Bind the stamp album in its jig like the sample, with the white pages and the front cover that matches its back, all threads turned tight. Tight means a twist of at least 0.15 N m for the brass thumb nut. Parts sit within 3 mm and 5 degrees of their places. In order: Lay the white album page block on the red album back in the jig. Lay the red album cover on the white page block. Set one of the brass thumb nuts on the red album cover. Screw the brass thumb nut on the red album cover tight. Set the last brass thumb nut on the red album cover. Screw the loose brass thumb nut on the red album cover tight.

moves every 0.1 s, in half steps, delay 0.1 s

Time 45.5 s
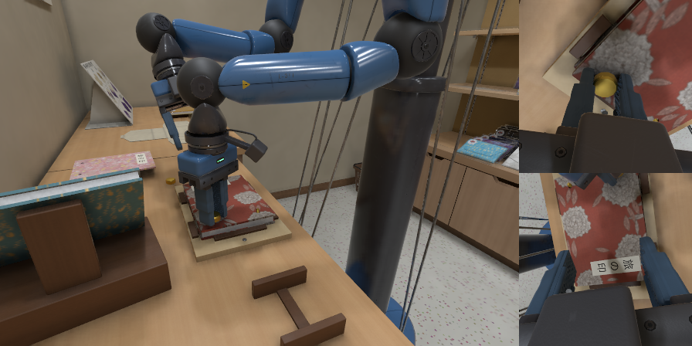C523 R473543388537586465410522462066e513494459 L483570360500600500564500577024e560498372

L500502500500614500500
L500502500500616500500
L500500500500616500500
L500500500502614500500
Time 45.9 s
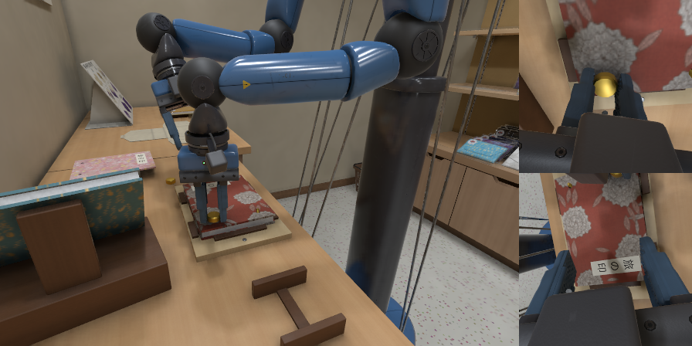C523 R473543388537586465410522462066e513494459 L483570360500600500600500500024e561498372

L500500500500614500500
L500500500500612500500
L500500500500594500500
L500500500500568500511
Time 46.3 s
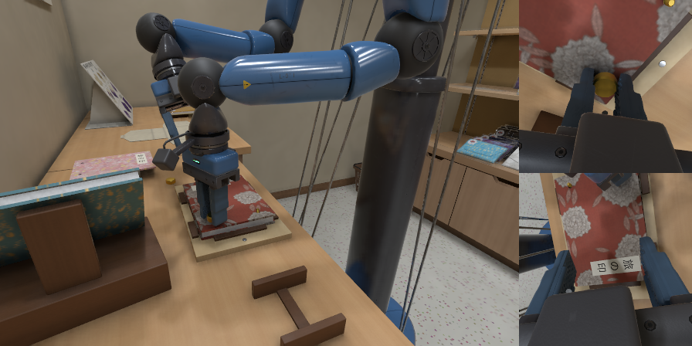C523 R473543388537586465410522462066e513494459 L483570360500600500565500424024e561498372

L500500500500536500500
L500500500500504500500
L500500500500462500500
L500500500500424500500
